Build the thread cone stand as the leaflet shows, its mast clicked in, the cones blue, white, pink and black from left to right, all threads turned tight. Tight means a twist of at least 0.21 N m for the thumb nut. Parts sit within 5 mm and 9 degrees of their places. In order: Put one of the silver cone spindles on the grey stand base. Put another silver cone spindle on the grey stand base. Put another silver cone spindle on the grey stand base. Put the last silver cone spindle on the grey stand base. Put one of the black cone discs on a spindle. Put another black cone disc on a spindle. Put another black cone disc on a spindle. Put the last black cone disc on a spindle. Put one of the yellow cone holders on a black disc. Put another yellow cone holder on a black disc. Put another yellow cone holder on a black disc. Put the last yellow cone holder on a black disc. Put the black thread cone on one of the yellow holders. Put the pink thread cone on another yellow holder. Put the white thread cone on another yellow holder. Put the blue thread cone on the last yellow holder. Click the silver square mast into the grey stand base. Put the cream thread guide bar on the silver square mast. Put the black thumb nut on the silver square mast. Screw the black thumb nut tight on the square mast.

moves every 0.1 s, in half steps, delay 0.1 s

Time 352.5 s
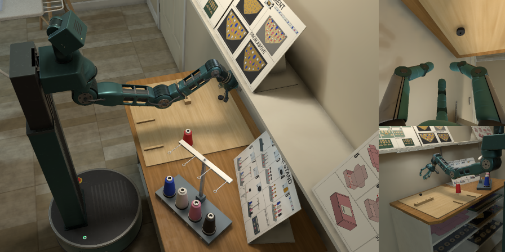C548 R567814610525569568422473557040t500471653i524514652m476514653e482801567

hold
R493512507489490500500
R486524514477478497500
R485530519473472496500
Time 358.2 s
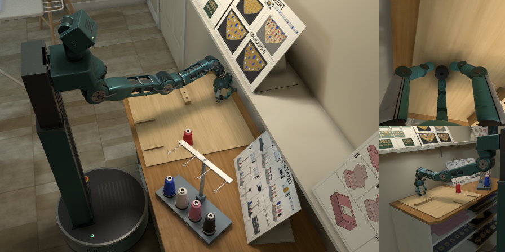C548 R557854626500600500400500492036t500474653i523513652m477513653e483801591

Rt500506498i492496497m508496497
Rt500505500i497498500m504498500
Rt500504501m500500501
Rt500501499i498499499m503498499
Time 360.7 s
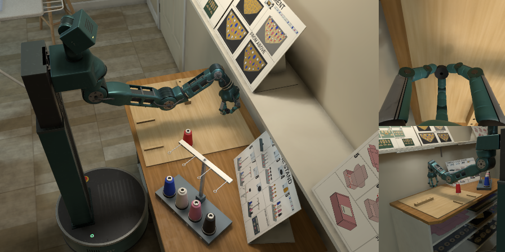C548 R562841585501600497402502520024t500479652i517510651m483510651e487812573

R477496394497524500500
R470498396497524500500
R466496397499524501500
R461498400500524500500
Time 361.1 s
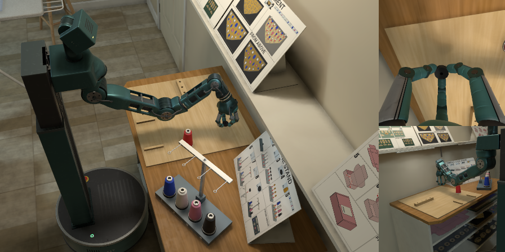C548 R557841563501600496407503537024t500479652i517510651m483510651e485819563

R455498403500524500500
R448500407500522500500
R448498416499522501500
R457500435499518501500
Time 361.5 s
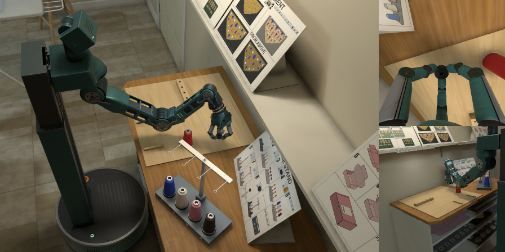C548 R548840543501600496415503552024t500479652i517510651m483510651e482826553

R471500455500512500500
R486500478501506501500
R496500493
R500500500499500501500
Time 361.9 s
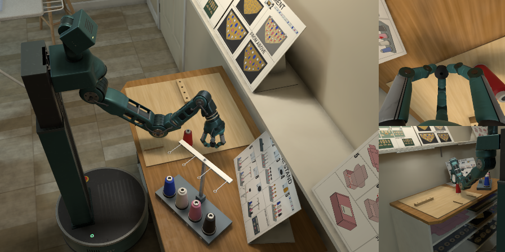C548 R541840532501600497420503560024t500479652i517510651m483510651e479829547

hold
hold
R500498500
R500494500
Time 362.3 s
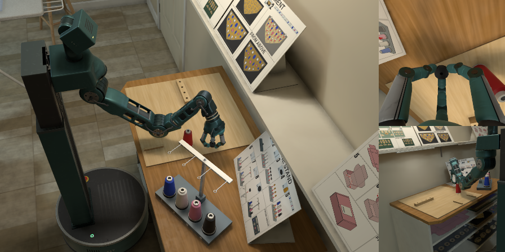C548 R541840532500600496420503560024t500479652i517510651m483510651e480829547

R500486500e500488500
R500478500e499476501
R500468500e497468500
R500462500e500462500
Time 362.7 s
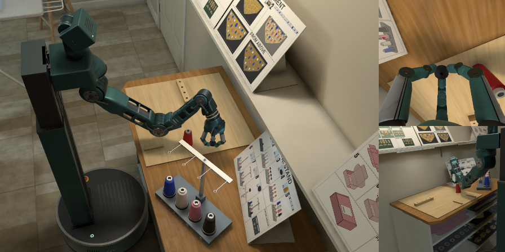C548 R541837532500600496420503560024t500479652i517510651m483510651e480826547

R500454500e503456500
R500446500e506450500
R500450500i491493495m510493494e503454500
R500456500i491493495m510493494e500458500
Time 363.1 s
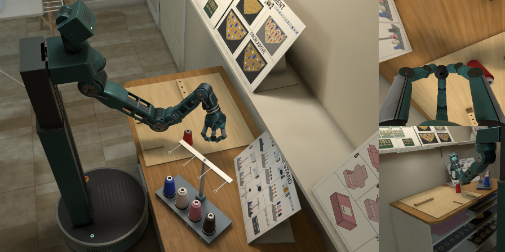C548 R541828532500600496420503560024t500479652i517510651m483510651e480817547

R499460501i491493496m510493495e499460501
R500458500i491493496m510493495e500458500
R500460500i491493496m510493495e500458500
R500458500i491493495m510493495e500458500
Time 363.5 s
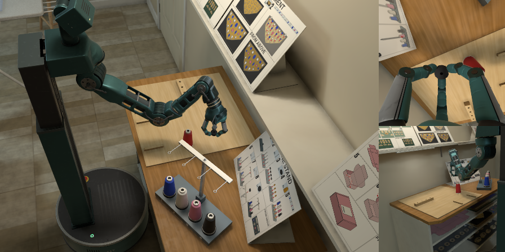C548 R541818532500600496420503560024t500479652i517510651m483510651e480806547

R500458500i491493495m510493495e500458500
R500460500i491493495m510493495e500460500
R500460500i491493495m510493495e500460500
R500458500i491493495m510493495e500458500
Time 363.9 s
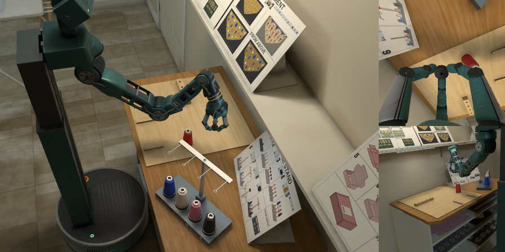C548 R541810532500600496420503560024t500479652i517510651m483510651e480800547

R500456500i491493495m510493495e500458500
R500460500i491493495m510493495e500460500
R499460501i491493495m510493495e500460500
R500458500i491493495m510493495e500458500
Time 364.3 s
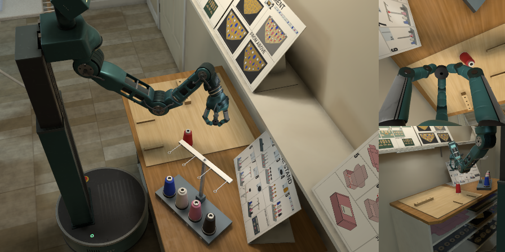C548 R541802532500600496420503560024t500479652i517510651m483510651e481791547

R500460500i491493495m510493495e499458501
R500456500i491493495m510493495e500456500
R500456500i491493495m510492495e500456500
R500456500i491493495m510492495e500456500
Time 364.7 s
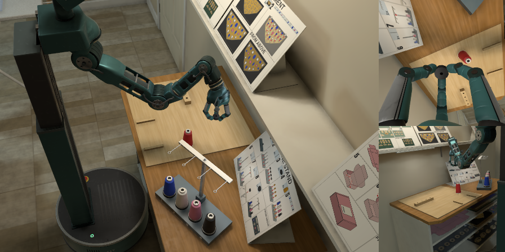C548 R541793532500600496420503560024t500479652i517510651m483510651e480782547

R500458500i491493495m510492495e500458500
R500460500i491493495m510492495e500460500
R500458500i491493495m510492494e500460500
R500458500i491493495m510492494e500460500
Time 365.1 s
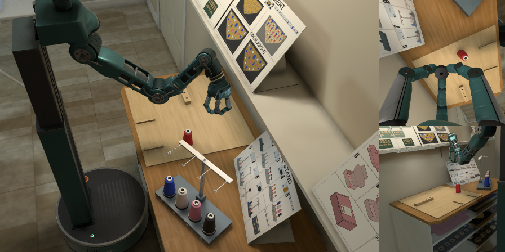C548 R541784532500600496420503560024t500479652i517510651m483510651e480773547

R500460500i491493495m510492494e500460500
R499464501i491493495m509492495e497462500
R499470501i491493495m509492495e494466500
R500478500i491493495m509492495e494474500
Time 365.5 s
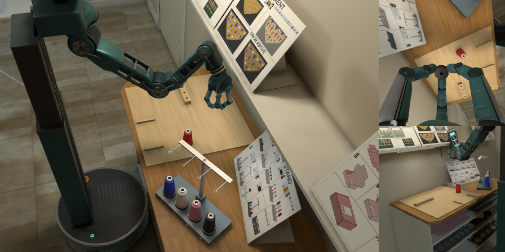C548 R541776532500600496420503560023t500479652i517510651m483510651e480765547

R500488500i491492495m509492495e497484500
Ri491492495m509492495
Ri491492495m509492495
Ri491492495m509492495
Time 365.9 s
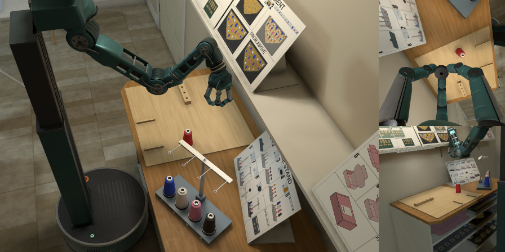C548 R541773532500600496420503560023t500479652i517510651m483510651e479761547

Ri491492495m509492495
Ri491492495m509492495
R500496492500502500500i491492495m509492495
R500496475500504500500i491492495m509492495
R499494449500506500500i491492495m509492495
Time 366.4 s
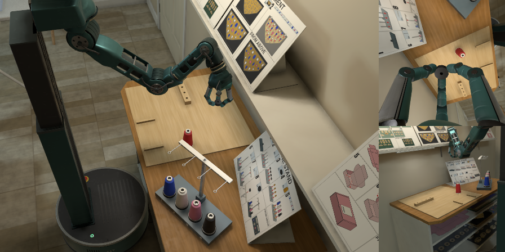C548 R541773531500600496421503561023t500479652i517510651m483510651e480761547

R498494422500508500500i491492495m509492495
R496492404500510500500i491492495m509492495
R493490395499512499500i491492495m509492495
R489488394499512499500i492492495m509492495
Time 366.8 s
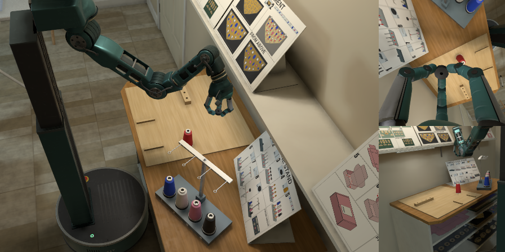C548 R541771515500600496425503566023t500479652i517510651m483510651e480759539

R482488396499512499500i492492495m509492495
R478488397500512500500i492492495m509492495
R475488397500512500500i492492495m509492495
R470488396499512499500i492492495m509492495
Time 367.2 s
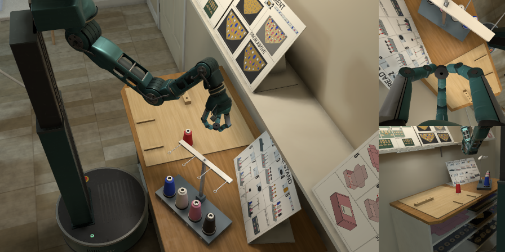C548 R537769493500600496431503572024t500479652i517510651m483510651e479756527

R466490397497512500500i492492495m509492495
R462492401497512500500i492492496m509492495
R461498409499512499500t500510496i493492496m508492495
R468510430499508499500i493492496m508492495
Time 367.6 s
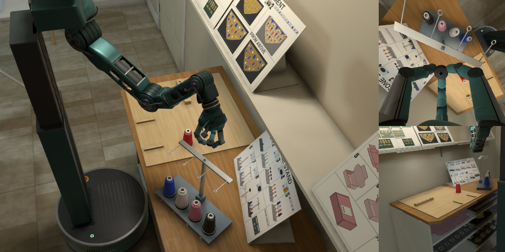C548 R530767472500600495437504578023t500479652i517510651m484509651e476753515

R483526461i493492496m508492495
R496532490500502500500i493492496m508492495
R501520501i493492496m508492495
Ri493492496m508492495
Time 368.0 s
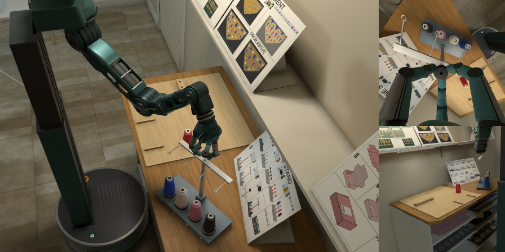C548 R527772464500600495440504580023t500479652i517510651m484509651e472755510

Ri493492496m508492495
Rt500511495i493492496m507492495
Ri493492496m507492496
Ri493492496m507492496
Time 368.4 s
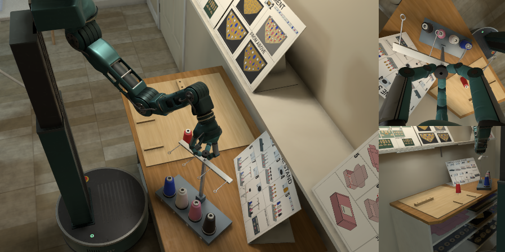C548 R527772465500600495440504580023t500479652i517510651m484509651e472755511

R500504500i493492496m507492496
R499508501i493492496m507492495
R499510501i493492496m507492495
R499508501499500499500i493492496m507492496
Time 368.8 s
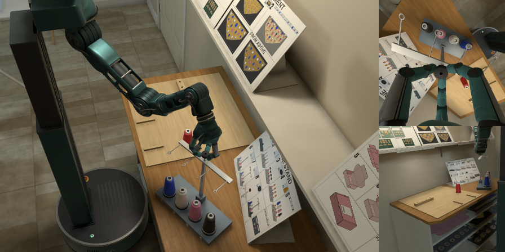C548 R527774465500600495440504580023t500479652i517510651m484509651e472756511

R500510500i493492496m507492496
R500510500i493492496m507492496
R500510500i493492496m507492496
R499510501i493492496m507492496
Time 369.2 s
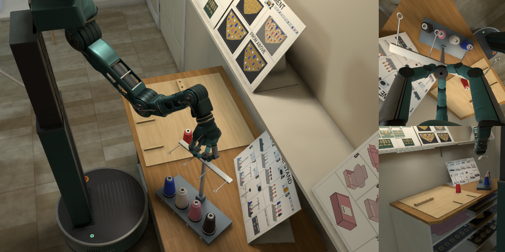C548 R527775465500600494440505580023t500479652i517510651m484509651e471757511

R499510501i494492496m507492496
R500510500i494492496m507492496
R500510500i494492496m507492496
R499512499i494492496m507492496
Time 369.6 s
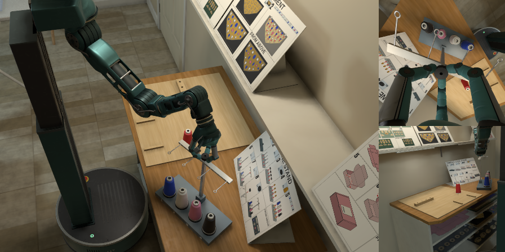C548 R527777465501600494440505580023t500479652i517510651m484510651e471758512

R499508499i494492496m507492496
Ri494492496m507492496
Ri494492496m507492496
Ri494492496m507492496
R499500499500502500500t500512495i493491496m507491496
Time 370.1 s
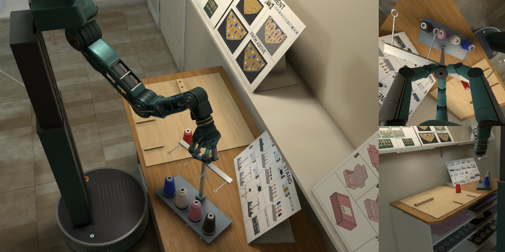C548 R527778465501600494440505580023t500479652i517510651m484510651e470759512

R499500499500514500500i493491496m508491496
R500500500500528500500t500512494i493491495m508491495
R500500500500536500500i493491495m508490495
R500500500500538500500i493491495m508490495
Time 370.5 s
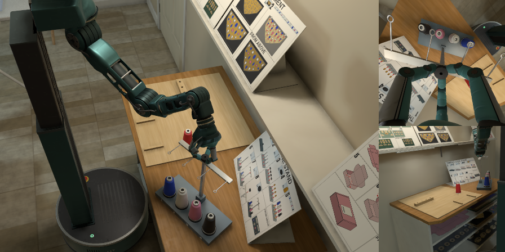C548 R527778465500600495451505587023t500479652i517510651m484509651e471758513

R500500500500538500500t500511495i493491496m508490496
R500500500500538500500t500512495i493491496m508490496
R500500500499538501500i493491496m507490496
R500500500499538501500i493491496m507490495
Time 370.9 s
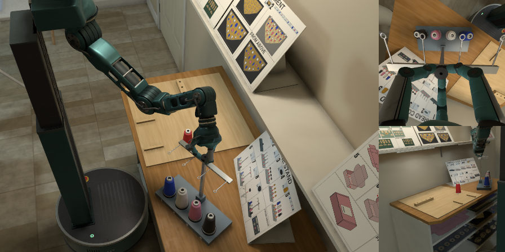C548 R527778465499600495476505597023t500479652i517510651m484509651e474755514

R501500499500538500500i493491496m507490495
R499500499500538500500t500513494i493491496m507490495
R499500499500538500500i493491496m507490496
R500500500499538501500i493490495m507490495
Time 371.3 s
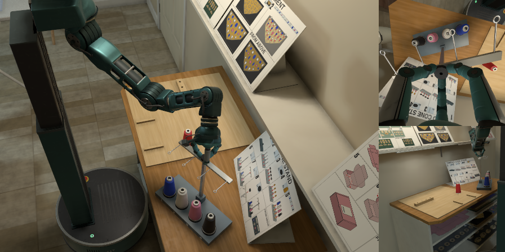C548 R527778465498600495504505600023t500479652i517510651m483510651e477751514

R500500500499538501500i493491496m507490496
R499500499500538500500t500512495i493491496m507490496
R499500499500538500500i494491496m507490496
R499500499500538500500t500513494i494490495m507490495
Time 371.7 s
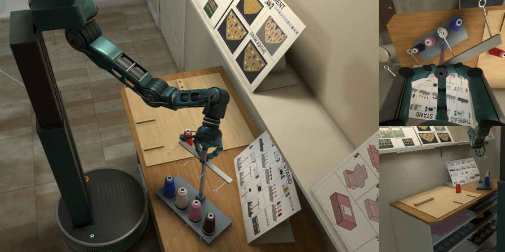C548 R527778465496600496531505595023t500479652i517510651m483510651e480746513

R500500500500538500500i494490496m507490495
R499500499500536500500t500510496i494493497m506493497
R497500497503526497500t500504498i498497499m502497499
R496502496506512491500t500499500i501500500m499500500
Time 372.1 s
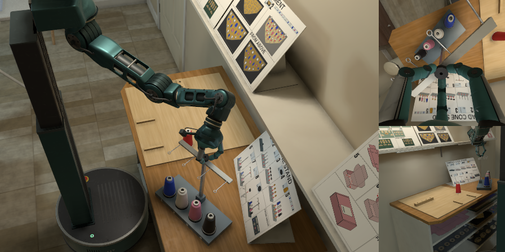C548 R527778465496600497554505584024t500479652i517510651m483510651e483738512

R496502496506496491500t500499500
R497502497501480496500t500499500i501501500m499501500
R499502499501446499500t500499500
R500502500500414500500
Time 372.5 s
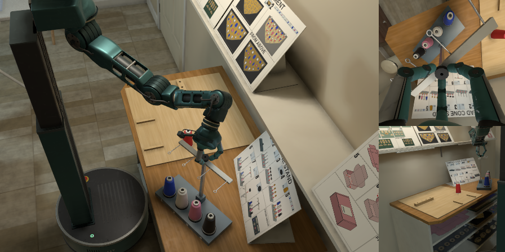C548 R527779464500600500549500587028t500477652i519511651m481511651e481740511

R499500499500394500500
R500500500500390500500
R499500499500392500500
R499500499499396499500t500500501i500500501m498501501
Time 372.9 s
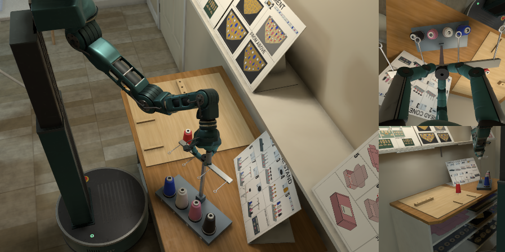C548 R527779465499600501476499597029t500477652i519511651m481511651e475752512

R499498499500432497500t500503501i502501501
R500500500t500504501
R501500501500502500500t500503500i501500500m501500500
R500502503500518500500t500504498i494496498m507496498
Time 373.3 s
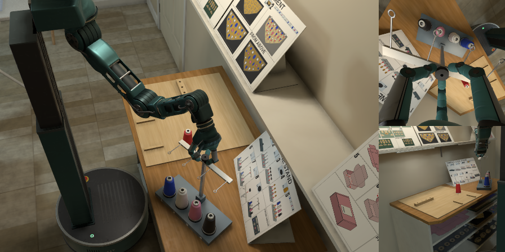C548 R527779464500600500441500581030t500479653i521512652m479512652e471756510

R500500503500550500500t500508496i488493495m512493495
R500500503501584501500t500511494i485491493m515491493
R500500500500604500500i488493494m513492493
R501498501500608500500
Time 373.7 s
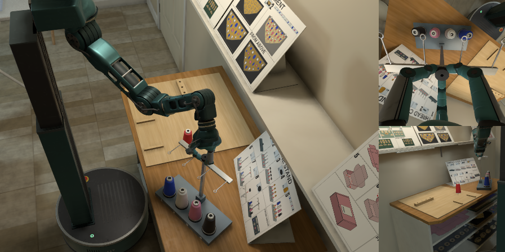C548 R527779464500600501480499598023t500481652i517510651m482511652e473754511

R501498501500610500500
R501498501499604501500t500508497i491494496m510494495
R500498500499572501500t500503499i496498499m504498499
R500498500499532501500t500499500i501500500m499500500
